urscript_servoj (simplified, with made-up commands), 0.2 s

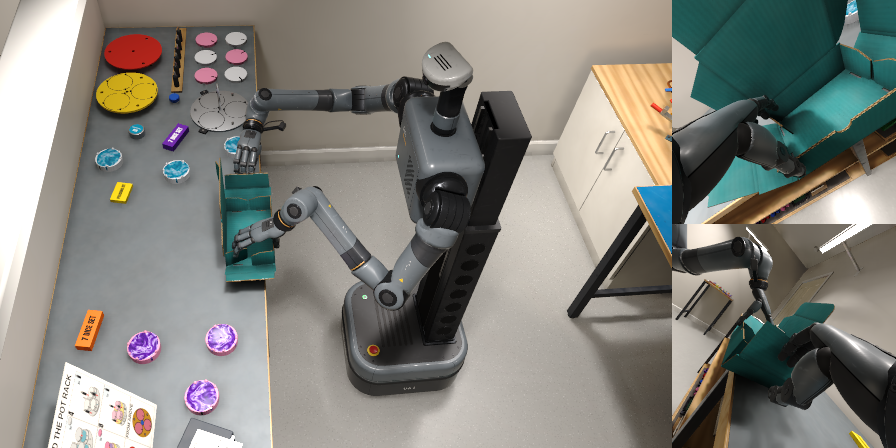R joints 17 46 -7 91 118 -68 -71, 565 -193 933, 17 62 -76, 19 74 64, 42, tips 17 17 123, 26 76 124, 6 76 125, -15 76 121. L joints 17 15 -33 117 1 -94 39, 530 84 917, -2 0 -100, -100 3 2, 96, tips 23 -14 127, 32 -129 107, 6 -129 109, -20 -129 105. Torso joints 658. Base. Camera 523 1170 2408, -11 -61 -79, -99 11 5
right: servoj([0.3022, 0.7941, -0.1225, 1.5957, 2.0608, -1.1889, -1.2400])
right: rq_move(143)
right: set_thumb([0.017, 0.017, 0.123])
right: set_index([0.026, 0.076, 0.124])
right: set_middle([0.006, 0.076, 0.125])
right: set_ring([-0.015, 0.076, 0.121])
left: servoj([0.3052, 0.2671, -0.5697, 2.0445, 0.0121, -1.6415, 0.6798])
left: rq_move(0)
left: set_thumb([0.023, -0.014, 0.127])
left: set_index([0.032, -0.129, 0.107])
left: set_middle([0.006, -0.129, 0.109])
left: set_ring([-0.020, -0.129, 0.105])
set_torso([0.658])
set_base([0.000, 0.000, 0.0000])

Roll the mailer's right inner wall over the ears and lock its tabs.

right: servoj([0.4023, 0.7801, -0.2020, 1.5688, 2.0155, -1.2298, -1.1962])
right: rq_move(144)
right: set_index([0.026, 0.075, 0.125])
right: set_ring([-0.016, 0.077, 0.121])
left: servoj([0.3225, 0.2524, -0.5509, 1.9948, 0.0691, -1.6739, 0.6662])
left: rq_move(33)
left: set_thumb([0.023, -0.017, 0.127])
left: set_middle([0.006, -0.114, 0.117])
left: set_ring([-0.021, -0.129, 0.105])
